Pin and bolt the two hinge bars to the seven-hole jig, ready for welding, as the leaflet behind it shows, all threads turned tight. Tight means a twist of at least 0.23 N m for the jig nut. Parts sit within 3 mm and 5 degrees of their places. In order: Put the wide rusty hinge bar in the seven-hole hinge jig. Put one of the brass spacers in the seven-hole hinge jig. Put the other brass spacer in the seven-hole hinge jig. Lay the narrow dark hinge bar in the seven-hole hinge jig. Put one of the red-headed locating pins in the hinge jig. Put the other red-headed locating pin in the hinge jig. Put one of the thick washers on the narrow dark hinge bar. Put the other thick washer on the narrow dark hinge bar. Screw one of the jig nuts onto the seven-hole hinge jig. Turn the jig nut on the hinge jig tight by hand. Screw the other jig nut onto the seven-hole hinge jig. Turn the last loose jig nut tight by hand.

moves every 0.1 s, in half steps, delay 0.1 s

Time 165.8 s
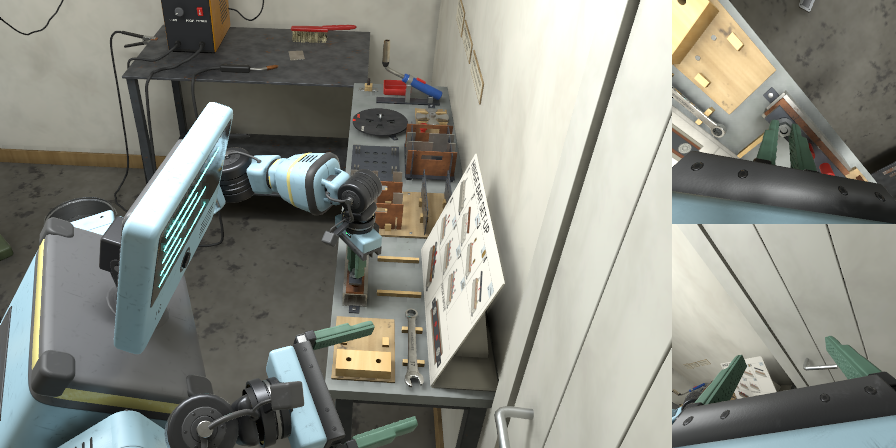C538 R518642364592507539536528411110e453681280 L513733505500600501465499594016e444689537

L500500500498598499510
L500500500500560500509
L500500500500522500500
hold
hold
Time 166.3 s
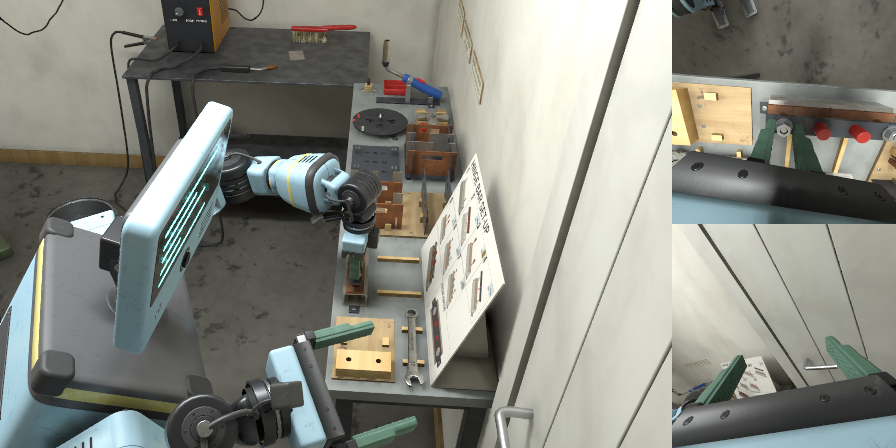C538 R518643364592507539536528411110e453681280 L514732505500600500522500598025e444691538

hold
L500500500500454500500
L500500500500410500500e500492500
L500500500500396500500
L498500499500394500500
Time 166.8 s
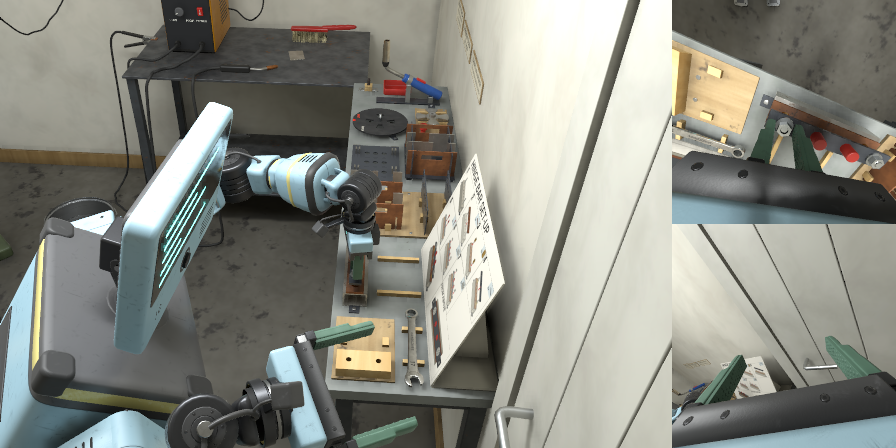C538 R518643364592507539536528411110e453681280 L514733505500600501469500595025e444690537

L500500500500394500500
L500500500500394500500
L500500500500394500500e500488497
L500500500499394502500
L500500500500394500500
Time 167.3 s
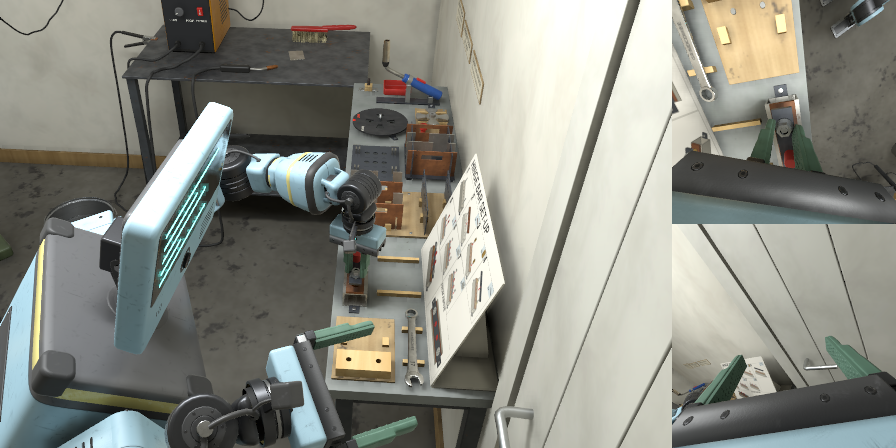C538 R518642364592507539536528411110e453681280 L514732505500600501403500525025e444688537

L500502500500394500500
L500500500500394500500
L500500500500394500500
L500500500500394500500e498488499
L500500500500394500500
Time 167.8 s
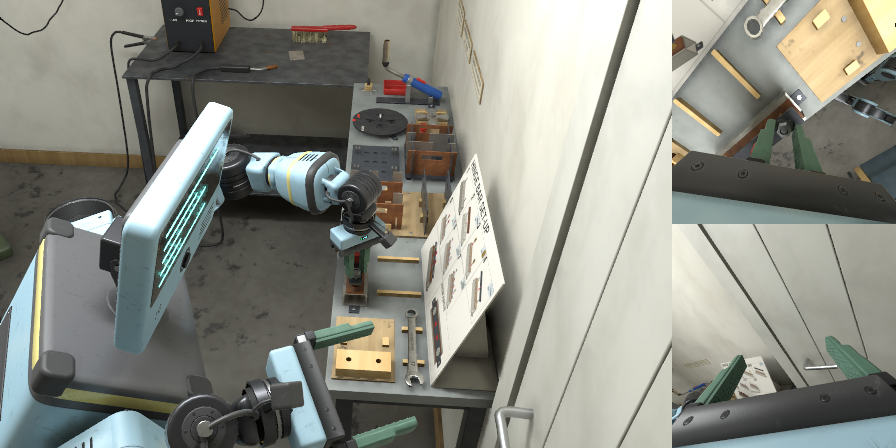C538 R518642364592507539536528411110e453681280 L513733505500600501427500432025e444687537

L500498500500394500500
L500500500500394500500
L500500500500392500500
L500500500500392500500
L500500500500394500500e498490499
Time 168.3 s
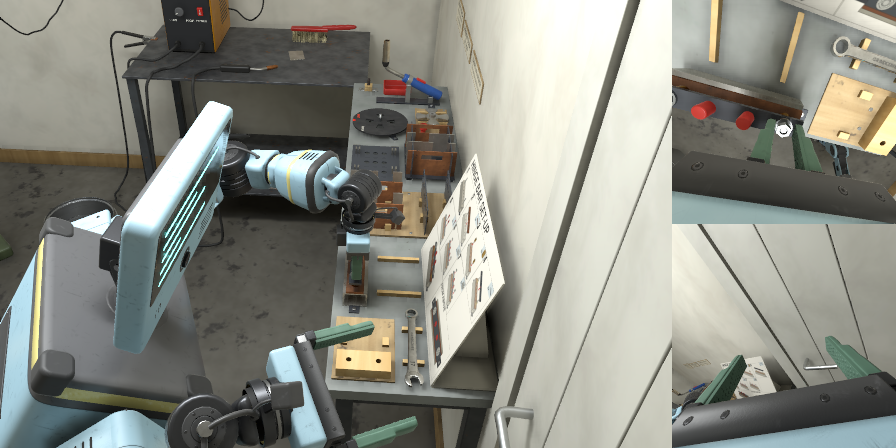C538 R518643364592507539536528411110e453681280 L514733505500600501519500402025e443685537

L500500500500394500500
L498500499500394500500
L500500500500394500500e500488497
L500500500500394500500
L500500500500394500500
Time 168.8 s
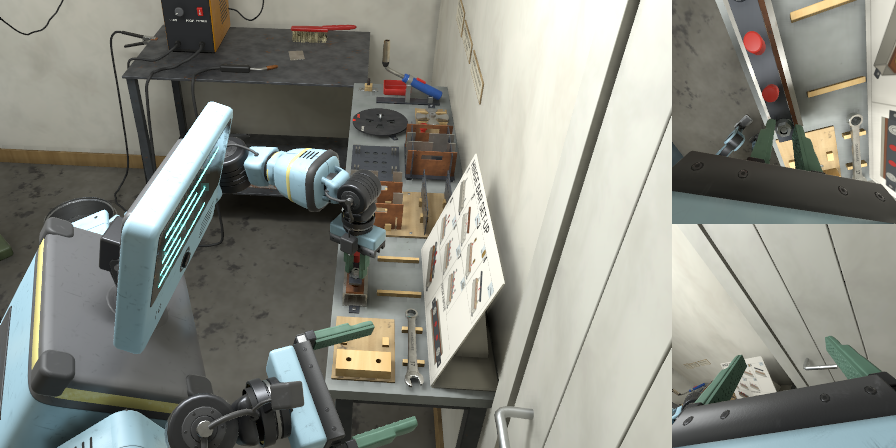C538 R518643364592507539536528411110e453681280 L513733505500600501593500464025e443682537

L500500500499394502500
L500500500499402502500
L500500500500438500500
hold
hold
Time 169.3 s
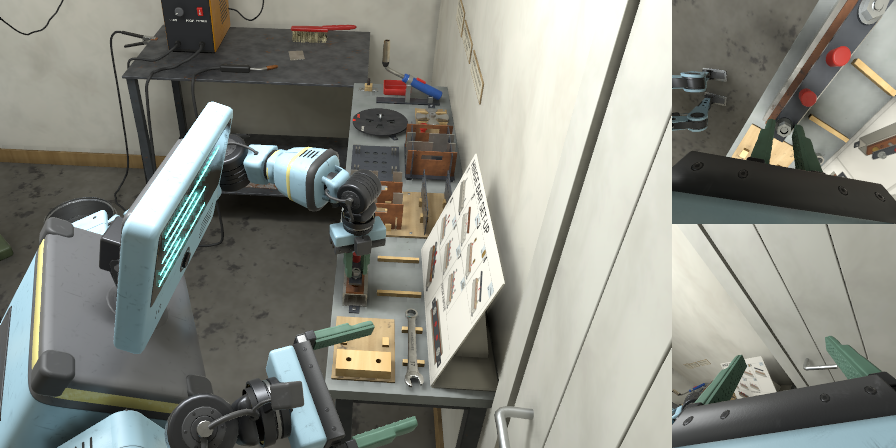C538 R518643364592507539536528411110e453681280 L513733505500600500595500530025e443681537

L500500500500500500475
hold
hold
hold
hold
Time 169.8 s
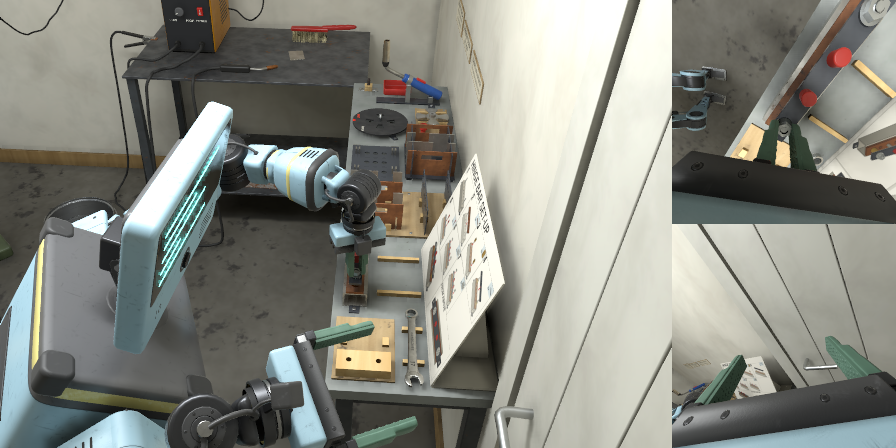C538 R518643364592507539536528411110e453681280 L514733505500600500595500530016e443681537

hold
L500500500500546500500e501498498
L500500500500590500500
L500500500500604500500
L500500500500606500500
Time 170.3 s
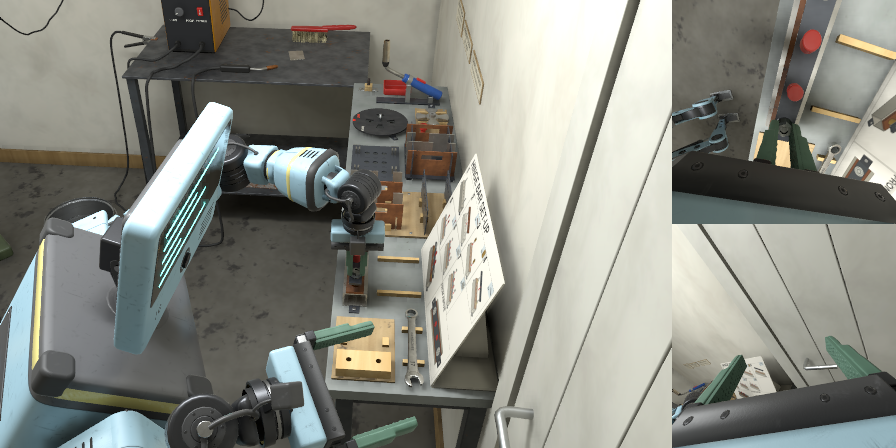C538 R518643364592507539536528411110e453681280 L513733505500600500598500478016e443682537

L500500500500606500500
L500500500500606500500e499504502
L500500500498606499500
L500500500498606499500
L500500500500606500500
